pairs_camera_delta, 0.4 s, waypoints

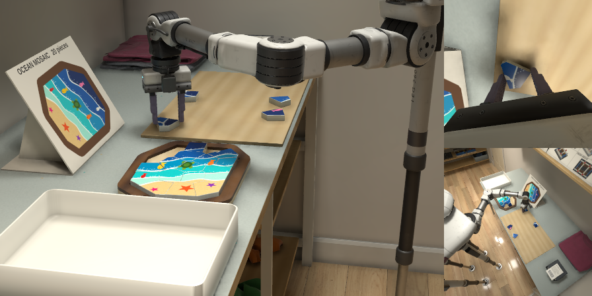R -130 -74 1791, 1 93 37, 97 -10 20, 53. Base. Camera 626, -2 -93 -37

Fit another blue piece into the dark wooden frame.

position x=+1 y=-27 z=-14 rotation rx=+0.0 ry=-1.4 rz=-0.5 grip=-6 | base forward=+0 left=+0 turn_left=+0.0
